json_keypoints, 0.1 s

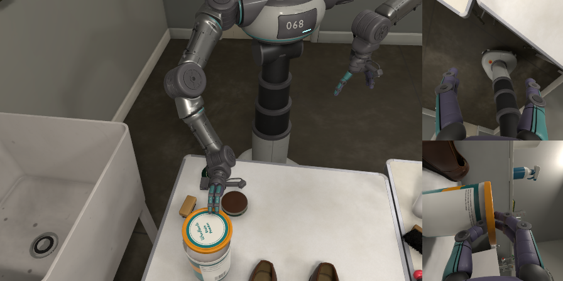R 466 -350 130, 92 -37 9, -8 4 100, 0, tips 0 -5 95, 8 6 96, -8 6 97. L 276 97 220, 0 0 -100, 0 -100 0, 83, tips 0 50 96, 8 -49 97, -8 -49 97. Camera 868 -416 766, -69 13 -71, 27 96 -8
{"right": {"points": [355.6, -305.3, 119.1, 467.3, -350.3, 119.6, 465.7, -349.6, 139.6], "thumb": [0.0, -4.8, 95.0], "index": [7.6, 6.2, 95.5], "middle": [-7.6, 5.9, 96.7]}, "left": {"points": [275.8, 97.3, 340.0, 275.7, 45.7, 220.0, 275.7, 148.9, 220.0], "thumb": [0.0, 50.0, 96.0], "index": [7.6, -49.3, 96.7], "middle": [-7.6, -49.3, 96.7]}}

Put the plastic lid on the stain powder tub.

{"right": {"points": [355.8, -305.3, 116.9, 467.5, -350.3, 117.2, 465.9, -349.6, 137.2], "thumb": [0.0, -5.8, 95.0], "index": [7.6, 7.2, 95.5], "middle": [-7.6, 6.9, 96.7]}, "left": {"points": [275.8, 97.4, 340.0, 275.8, 45.8, 220.0, 275.8, 149.0, 220.0]}}
